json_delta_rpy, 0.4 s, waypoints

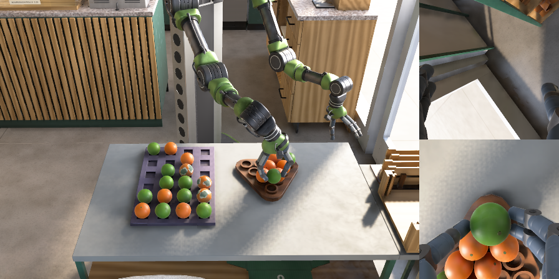R 794 -356 860, 15 -9 -98, -50 -87 0, 44, tips 0 -31 145, 12 31 147, -12 31 147. L 687 221 704, 57 0 -82, -82 0 -57, 126, tips 0 75 145, 12 -74 147, -12 -74 147. Camera 1500 -1181 1781, -64 50 -59, 62 79 -1

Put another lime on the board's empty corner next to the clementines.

{"right": {"position": {"x": -7.1, "y": 5.2, "z": -41.2}, "grip": 0.23, "thumb": {"thumb_x": 0.0, "thumb_y": 6.7, "thumb_z": -1.4}, "index": {"index_x": 0.0, "index_y": -6.0, "index_z": -1.0}, "middle": {"middle_x": 0.0, "middle_y": -5.9, "middle_z": -1.0}}, "left": {"position": {"x": -0.1, "y": -0.2, "z": 0.2}}}
